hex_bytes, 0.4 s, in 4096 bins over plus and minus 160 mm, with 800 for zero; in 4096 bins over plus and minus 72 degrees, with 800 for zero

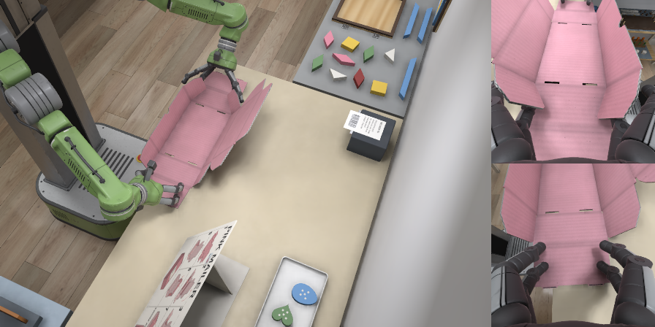R -212 1151 645, 28 75 60, 91 0 -42, 82, tips 18 -49 146, 18 49 147, -18 47 146, -18 -50 147. L -80 1141 980, -27 67 -69, -93 -1 36, 126, tips 18 100 128, 18 -101 130, -18 -64 148, -18 64 150. Base. Camera 1179, 2 85 53, 100 -2 0

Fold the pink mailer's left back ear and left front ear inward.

8007FA7FC80080080058F80080080080080080080080F80580080D7FE80B7528327CB7F582F0008008008008008008008007F580D800800800800800800
